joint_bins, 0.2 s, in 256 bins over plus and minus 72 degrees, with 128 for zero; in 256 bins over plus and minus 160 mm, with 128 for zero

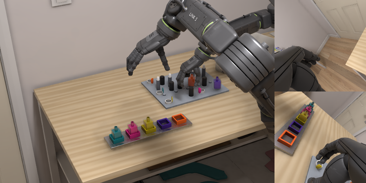R joints 80 80 -93 126 70 -45 20, 445 -252 104, 0 1 -100, 84 55 1, 38, tips 13 14 104, 20 65 106, 6 65 105, -8 34 55, -18 33 50. L joints 166 45 -131 117 105 -81 78, 433 216 412, 0 0 -100, -93 -38 0, 81, tips 13 10 103, 18 -89 104, 3 -90 105, -11 -90 102, -24 -88 86. Torso joints 685. Base. Camera 35 1256 993, 33 -80 -51, -93 -36 -4

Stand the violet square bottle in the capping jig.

126 142 129 129 137 131 114 120 128 128 128 128 128 128 128 128 128 128 128 128 128 128 128 128 128 128 128 128 128 128 255 128 128 128 128 128 128 128 128 128 128 128 128 128 128 128 128 128 128 128
